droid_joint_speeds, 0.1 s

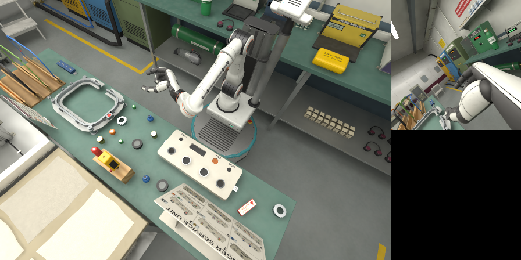R joints 1 0 109 -124 125 139, 482 -296 235, 37 -89 -26, -89 -42 17, 43, tips 22 20 177, 21 107 178, 9 62 105, -14 57 93, -30 56 85. Torso joints 272. Base. Camera 902 294 926, -41 -28 -87, -58 81 1

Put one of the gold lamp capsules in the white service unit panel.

[-0.01, -0.20, -0.09, 0.62, -0.65, -0.33, 0.75, 0.000, 0.017, 0.000, 0.000, -0.024, 0.000, 0.000, 0.000, 0.000, 0.000, 0.000, 0.000, 0.000, 0.000, 0.000, 0.000, 0.000, 0.000, 0.00]
